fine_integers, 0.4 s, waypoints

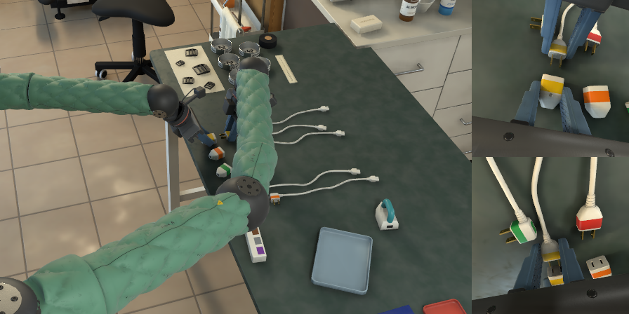R 991 -55 15, -22 15 -96, -56 -83 0, 23. L 933 -15 18, 50 -34 -79, -56 -83 0, 27. Camera -147 -793 1210, 61 39 -69, 57 -82 5
99068,-5451,1527,-29045,8965,3911,2291,93271,-1490,1780,26805,-8285,9141,2728

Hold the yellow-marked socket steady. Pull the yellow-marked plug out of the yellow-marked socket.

99079,-5441,1519,-29036,8965,3908,2,93290,-1429,1715,26784,-8283,9146,4228
